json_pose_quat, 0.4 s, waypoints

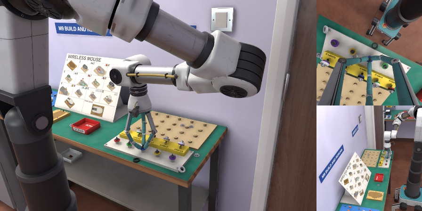R 335 -93 38, 0 0 -100, 0 100 0, 11, tips 0 -10 199, 11 7 200, -10 7 199. Camera -268 -622 545, 73 55 -40, 58 -81 -5
{"arm": {"position": [0.335, -0.093, 0.038], "rotation": [0.001, 0.001, -1.000, 0.001], "gripper": 0.011, "thumb": [0.000, -0.010, 0.199], "index": [0.011, 0.007, 0.200], "middle": [-0.010, 0.007, 0.199]}}

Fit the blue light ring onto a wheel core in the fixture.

{"arm": {"gripper": 0.019, "thumb": [0.000, -0.016, 0.199], "index": [0.014, 0.008, 0.200], "middle": [-0.014, 0.008, 0.199]}}
